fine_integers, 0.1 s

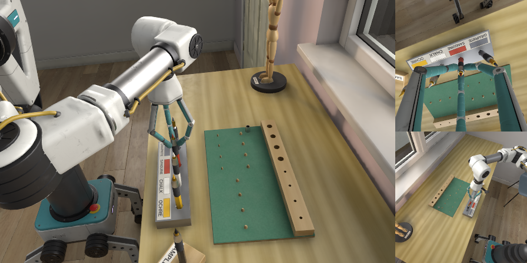R 465 -233 865, 0 0 -100, 79 61 0, 15, tips 0 -14 200, 12 7 199, -13 7 199. Base. Camera 499 -843 1411, 4 76 -65, 99 -12 -8
46524,-23253,86527,13906,28164,25,1509,0,-1394,19955,1153,700,19936,-1254,709,19899,0,0,0

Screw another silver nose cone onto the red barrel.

46500,-23308,86507,13716,28263,18,0,0,-643,19658,141,63,19540,-332,196,19559,1,-3,0
